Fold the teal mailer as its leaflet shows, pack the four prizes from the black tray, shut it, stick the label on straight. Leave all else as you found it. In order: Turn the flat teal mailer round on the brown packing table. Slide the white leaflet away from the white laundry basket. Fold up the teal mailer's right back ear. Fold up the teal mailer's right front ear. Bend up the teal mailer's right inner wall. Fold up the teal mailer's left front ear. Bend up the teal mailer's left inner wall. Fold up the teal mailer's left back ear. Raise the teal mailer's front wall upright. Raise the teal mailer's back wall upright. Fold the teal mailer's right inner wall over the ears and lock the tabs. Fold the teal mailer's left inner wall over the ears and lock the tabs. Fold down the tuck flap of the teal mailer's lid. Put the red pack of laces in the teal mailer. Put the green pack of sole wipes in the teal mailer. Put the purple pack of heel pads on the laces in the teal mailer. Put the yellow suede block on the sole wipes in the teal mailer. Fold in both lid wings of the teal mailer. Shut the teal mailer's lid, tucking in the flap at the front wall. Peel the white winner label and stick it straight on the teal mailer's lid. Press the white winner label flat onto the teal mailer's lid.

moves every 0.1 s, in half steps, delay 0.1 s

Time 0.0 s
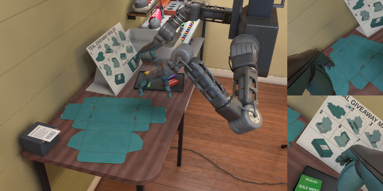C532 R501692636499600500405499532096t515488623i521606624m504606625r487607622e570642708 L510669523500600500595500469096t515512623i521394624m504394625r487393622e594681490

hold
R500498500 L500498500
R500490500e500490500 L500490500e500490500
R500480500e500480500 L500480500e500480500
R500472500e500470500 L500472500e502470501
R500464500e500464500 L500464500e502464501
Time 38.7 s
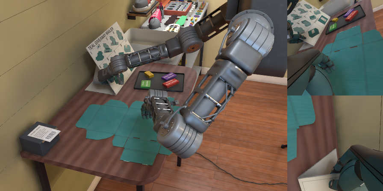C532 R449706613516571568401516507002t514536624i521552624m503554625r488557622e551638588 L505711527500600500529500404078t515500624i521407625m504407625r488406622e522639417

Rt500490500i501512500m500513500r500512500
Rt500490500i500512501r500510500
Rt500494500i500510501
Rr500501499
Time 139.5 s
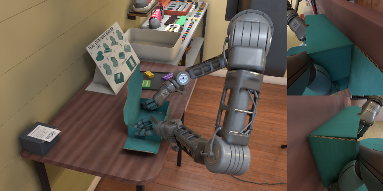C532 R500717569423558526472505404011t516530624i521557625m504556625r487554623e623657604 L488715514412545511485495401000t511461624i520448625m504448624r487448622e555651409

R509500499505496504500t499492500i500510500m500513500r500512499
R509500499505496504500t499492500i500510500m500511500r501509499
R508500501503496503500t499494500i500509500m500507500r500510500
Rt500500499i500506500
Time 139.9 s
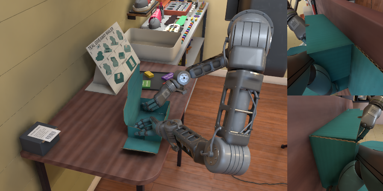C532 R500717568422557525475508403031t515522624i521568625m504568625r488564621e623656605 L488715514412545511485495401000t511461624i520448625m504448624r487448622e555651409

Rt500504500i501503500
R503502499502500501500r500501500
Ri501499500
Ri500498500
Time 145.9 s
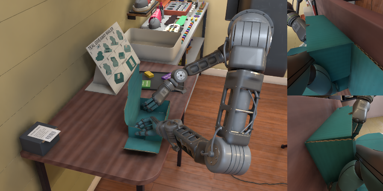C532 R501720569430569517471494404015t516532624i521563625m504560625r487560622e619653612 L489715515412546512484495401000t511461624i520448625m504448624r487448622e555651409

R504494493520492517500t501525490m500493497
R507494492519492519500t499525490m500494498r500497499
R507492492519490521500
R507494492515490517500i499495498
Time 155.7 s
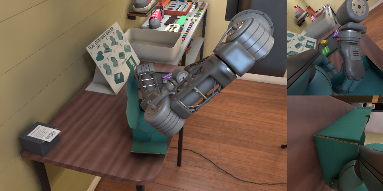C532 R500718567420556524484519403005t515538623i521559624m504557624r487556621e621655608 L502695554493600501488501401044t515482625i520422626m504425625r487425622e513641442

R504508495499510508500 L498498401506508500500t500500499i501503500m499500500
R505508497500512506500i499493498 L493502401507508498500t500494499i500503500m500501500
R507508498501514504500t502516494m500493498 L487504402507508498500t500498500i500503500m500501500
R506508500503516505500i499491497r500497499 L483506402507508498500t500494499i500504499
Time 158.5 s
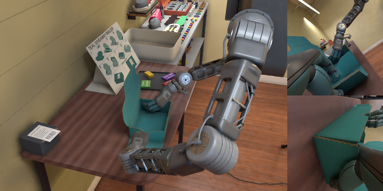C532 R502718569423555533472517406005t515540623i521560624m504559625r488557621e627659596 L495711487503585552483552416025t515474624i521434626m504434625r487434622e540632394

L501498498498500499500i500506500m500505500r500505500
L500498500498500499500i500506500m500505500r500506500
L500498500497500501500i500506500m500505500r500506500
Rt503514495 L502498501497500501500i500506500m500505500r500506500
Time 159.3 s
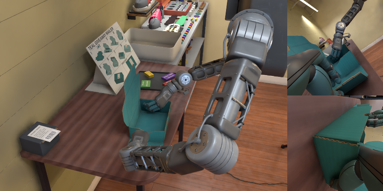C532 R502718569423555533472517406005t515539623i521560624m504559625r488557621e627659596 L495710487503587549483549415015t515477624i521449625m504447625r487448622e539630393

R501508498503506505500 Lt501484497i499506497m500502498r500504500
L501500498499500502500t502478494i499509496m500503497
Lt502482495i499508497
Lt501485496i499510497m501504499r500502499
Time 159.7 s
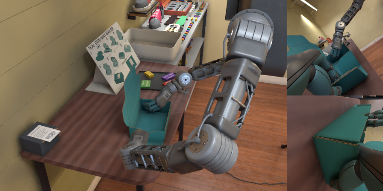C532 R502718569423555533472517406005t515539623i521560624m504559625r488557621e627658596 L495710487502587549482548414000t515466622i520453623m504450623r487451622e539630393

L501496503498500499500i499512496r501505498
L504472520489500501500t501485495i499513494m500505499
L506448540478500504500t502482494i500514494m500505499
L510436556473500506500r501503498
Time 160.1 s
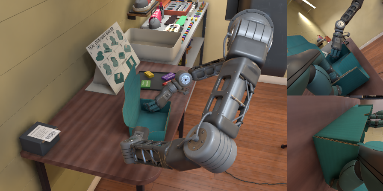C532 R502718569423555533472517406005t515539623i520560624m504559625r488557621e627659596 L496707490502590543482543411000t515467623i521454624m504453623r487453622e538628392

L512438567471500506500i498512494
L514448576469500505500
L518458583471502506500e434490544
L519472586474502504500
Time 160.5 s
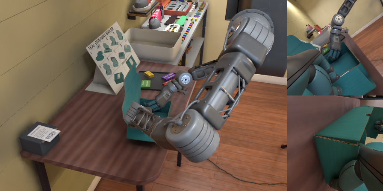C532 R502718569423555532472517405005t516539623i520560624m504558625r488556621e627658597 L498696503497598520480519404001t514470624i521455624m504454624r487452622e527620393

Rt502517493i500492497m500494498 L519484579476500503500t503481495i498508497m500501500r501502499
L514490555t502490498i499503499r500501500
L509492526498500499500t502494499i500499500m500499500r500500499
L501498496t500512501i502483502m500484501r499479502
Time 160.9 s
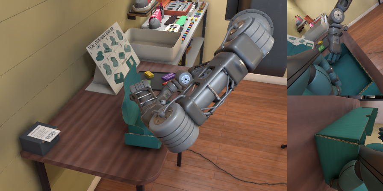C532 R502718569423555532472517405005t516539623i521559624m504558625r488556621e627658599 L501692516494600506480505402000t514466623i520456623m504454624r487453622e517622405

Ri500494499m500495498 L498494493502500501500t501522501i502470503m500473502r498469502
L491484463515498500500t501520500i500470501m500473501r500475500
L483474434527498502500t501510500i500479500m500484500r502489498
L477480415530496503500t500501499i499490499m500490499r502493498
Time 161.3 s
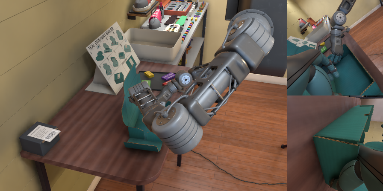C532 R502718569424555534471517406005t516539623i521559624m504558625r488557621e628659595 L500690511494599513481512403046t515488624i522427626m504427626r486425623e518621402

L473492414531496501500t500498500m500494500e562468436
L473506414531496501500i500498500e564486451
L475518419529496503500i500499500
L476534423529496503500
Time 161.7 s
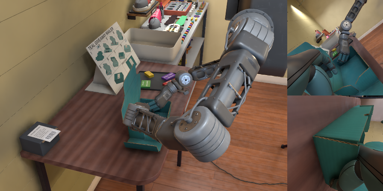C532 R502718569424555534471517406005t516539623i521559625m504558625r488556621e628659596 L494688494492593536483534408052t515487624i521420625m504420625r488419621e531613387

L477550428530498503500
L485570449532498504500e551578516
L494588479532496504500e557614545
L503576497525496502500e546596548
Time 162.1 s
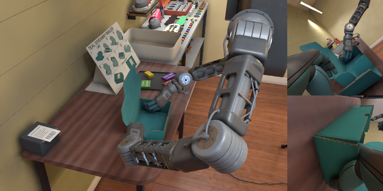C532 R502718569423555533471517406005t516539623i521559625m504558625r488556621e628659596 L489700483489582557483555418052t515487624i521420625m504420625r488419621e542622386

L502536501e521544526
hold
hold
L503498499500500500500
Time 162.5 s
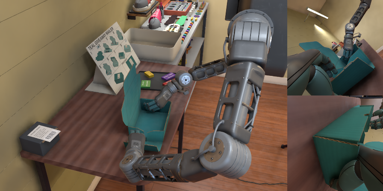C532 R502718569424555534471517406005t516539623i521559625m504558625r488557621e628659595 L489707483488577563484561423052t515487624i521420625m504420625r488419621e548634392

hold
L500500500t500503500i500497500m500497500r500497500
L496502511500502500500e500514513
L495504522500504500500t500505500i500495500m500495500r500495500e500524521
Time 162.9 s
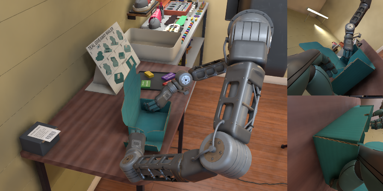C532 R502718569424555534471517406005t516539623i521559625m504558625r488557621e628659595 L489706484488576563484561423053t515487624i521419625m504419625r488419621e548634392

L498506527500504500500
L503506524t500505500i500495500m500495500r500495500
L505506523
L505504523t500506500i500495500m500495500r500495500
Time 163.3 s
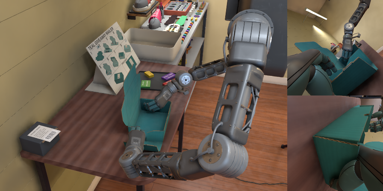C532 R502718569424555534471517406005t516539623i521559625m504558625r488557621e628659595 L489708490490576564482562423065t515493624i521413625m504413625r488412622e548639396

L505504525t500504500
L507502530497500501500t500505500i500495500m500495500r500495500
L510490547491500501500
L514478563487500502500t500505500i500495500m500495500r500495500
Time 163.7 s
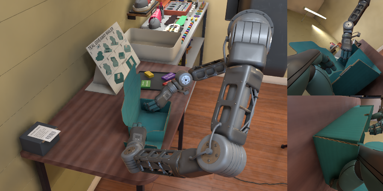C532 R502718569424555534471517406005t516539623i521559625m504558625r488557621e628659595 L491708496489577562482560422076t515499624i521408625m504408625r488407622e547641398

L510464560486500504500e470480495
L511456552489500503500t501504500i500495500m500495500r500495500e467474492
L511458552491500501500e467480498
L512466556493500502500e464488508
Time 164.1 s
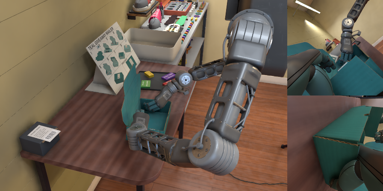C532 R502718569424555533471517406005t516539623i521559625m504558625r488556621e628659596 L493701508487583554481551416093t514510623i521402625m504402625r488402622e542637397

L512476554495500503500t501492503e464492514
L510486547496500501500t501489503
L508496534496502501500t502489503
Rt503517493i499493497 L505500525496502501500t502490502
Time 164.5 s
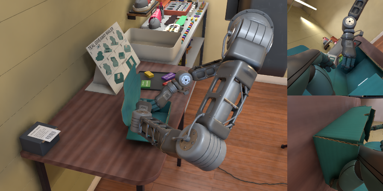C532 R502718569424555534471517406005t516539623i521559625m504558625r488557621e628659595 L496697519486586549481547414092t514508624i521401625m504401625r488400622e534634400

L505502518
L505504516
L504508514
L503512511t502498500
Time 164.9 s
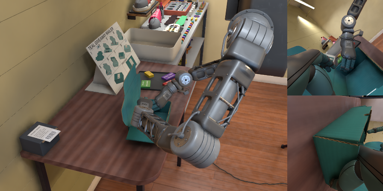C532 R502718569424555534471517406005t516539623i520559624m504558625r488556621e628659595 L497697523486587548480545413087t514503625i521401625m504401625r488400622e531635402

L503512505t502499500
L503512503
Lt502499500
hold
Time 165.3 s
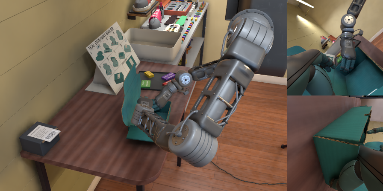C532 R502718569424555534471517406005t516539623i520559624m504558625r488556621e628659596 L497697524485587547480544412088t514504625i521401625m504401625r488400622e529634403

Lt502499501
Lt502499501
L500504494t503505500i500496500m500495500r500495500
L496472467509500499500t503506499
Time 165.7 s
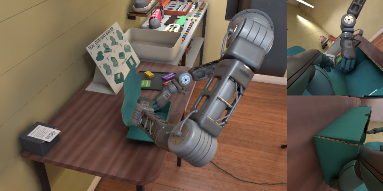C532 R502718569424555534471517406005t516539623i520559624m504558625r488556621e628659596 L497697524486587547480544412088t514504625i521401625m504401625r488400622e529634403

L488444438514500496500t503506499
L481452408516500497500t500502499
L478484397513500498500t498501500e553480452
L483532407513500498500t498500500e547502477
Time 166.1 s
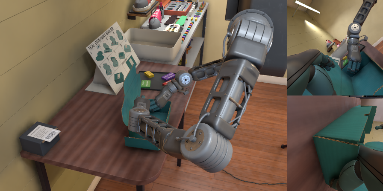C532 R502718569424555534471517406005t516539623i520559624m504558625r488557621e628659595 L494688510487583554481552416096t517510624i521397625m504396625r488396622e536631395

L486570431513500498500
L495594463512500495500
L500594487509500497500
L503558499506500500500
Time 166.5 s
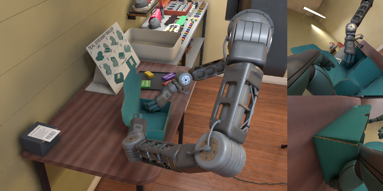C532 R502718569424555534471517406005t516539623i520559624m504558625r488557621e628659595 L491701498489578561482559421096t515510624i521397625m504396625r488396622e545636395

hold
L499502496498500499500
hold
hold
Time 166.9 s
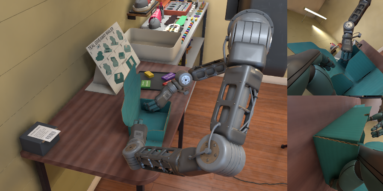C532 R502718569424555534471517406005t516539623i520559624m504558625r488557621e628659595 L491708499490577564482561423096t515509624i521397625m504396625r488396622e547641399

L501500498t500502499
hold
L499500497t500503499
L497500497
hold
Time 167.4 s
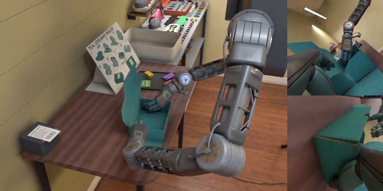C532 R502718569424555534471517406005t516539623i520559624m504558625r488557621e628659595 L491708499490577563482561423096t515509624i521397625m504396625r488396622e547641399

hold
L501496498t499501500i500501500m500501500r500501500
L504478508498500499500t499486501i500513500m500512500r500512500
L507458517496502499500t500486501e485476483
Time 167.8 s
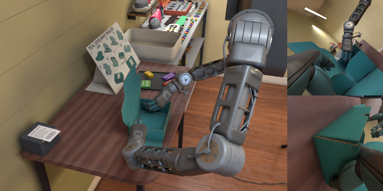C532 R502718569424555534471517406005t516539623i520559624m504558625r488557621e628659595 L491707499490577563482561423096t515510624i521397625m504396625r488396622e547641399

L507448517494504498500i500511500m500511500r500511500e478468478
L505446512495502496500t501495500i500511500m500512500r500512500e480466477
L504444508495502496500t500500498i500512500m500512500r500512500
L504446501495504496500t500499498i500511500m500512500r500512500
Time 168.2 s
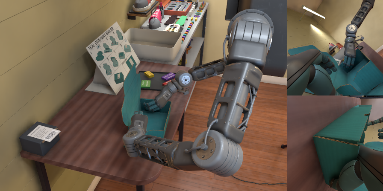C532 R502718569424555534471517406005t516539623i520559624m504558625r488557621e628659595 L493697502492579560482559421068t515495627i521413626m504411626r488411622e543635395

L498452485t500492499i500505500m500505500r500505500
L497464470497502497500t500489500i500503500m500505500r500505500
Ri500494498m501494497r500497499 L497482455495502496500t500489500i500502500
L495496448494504498500t500497500i500504500m500503500
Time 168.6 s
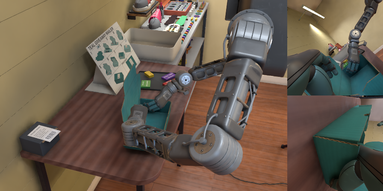C532 R502718569424555534471517406005t516539623i520559624m504558625r488557621e628659595 L493687500495581558482556419051t515489624i521423626m504422626r488422622e541627390

L495506444495504496500t501486498i499510498m500506499
L492506447495502496500t500496499i500502499m500502499e498474485
L496504465t499499500i500497500m500499500
Lt499504501
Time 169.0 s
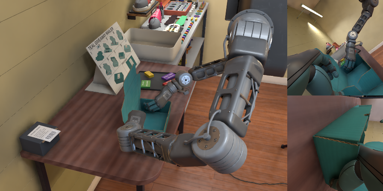C532 R502718569424555534471517406005t516539623i521559624m505558625r487556621e628659595 L492688489498584555481553417033t516477624i521431624m504428625r488424622e541621386

L501502498
hold
hold
hold
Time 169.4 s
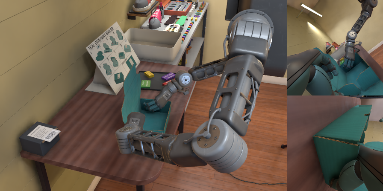C532 R502718569424555534471517406005t516539623i521559624m505558625r487556621e628659595 L491688487498584554482553417041t515481624i521426625m504425625r488424622e541621385

R501510496t504525488i499489496m500491496r501496498 L501534477499502497500t500495500i500504500m500505500r500505500
Rt505528487i499488496r501495498 L501568458498504493500
R501512496t505528486i500488495 L503588470499506491500t500498500i500499500m500501500
Rm500490496 L504586495498506493500t501491498i500504499m500502499r500502500
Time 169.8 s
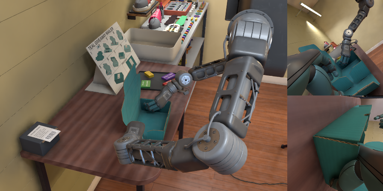C532 R502718569424555534471517406004t516539623i520559624m505558625r488556621e628659595 L491697482502584554482553417033t515477624i521429625m504429625r488428622e542624387

Rt503528486i500486495m500491496r500497499 L507558523t500499500i500499500m500501500
L508524540t500493499i500504500m500503500r500505500e489520522
L506506529t499499501m500504501r500505500e491506510
L501500509498500499500t500497500i500504500m500505500r500505500
